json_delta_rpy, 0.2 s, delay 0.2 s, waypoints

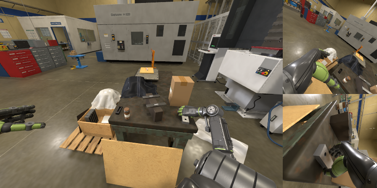R 317 -651 23, 40 -48 -78, 80 60 4, 52, tips 15 14 124, 21 81 126, 4 82 125, -12 82 122, -28 83 109. L 458 75 334, 27 -88 -40, -96 -29 -2, 96, tips 15 12 123, 21 -106 124, 4 -106 125, -13 -107 122, -28 -104 102. Camera 92 -56 540, 68 -52 -51, -61 -79 0

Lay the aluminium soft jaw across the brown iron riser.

{"right": {"position": {"x": 0.0, "y": -0.7, "z": -1.5}, "grip": 0.27, "thumb": {"thumb_x": -0.8, "thumb_y": 9.8, "thumb_z": 0.0}, "index": {"index_x": 0.0, "index_y": -12.0, "index_z": 0.0}, "middle": {"middle_x": 0.0, "middle_y": -12.0, "middle_z": 0.0}, "ring": {"ring_x": 0.0, "ring_y": -12.0, "ring_z": 0.0}, "little": {"little_x": 0.0, "little_y": -12.0, "little_z": 0.0}}, "left": {"position": {"x": 0.6, "y": 0.0, "z": -0.3}, "rotation": {"roll": -0.1, "pitch": 0.0, "yaw": 0.0}}}
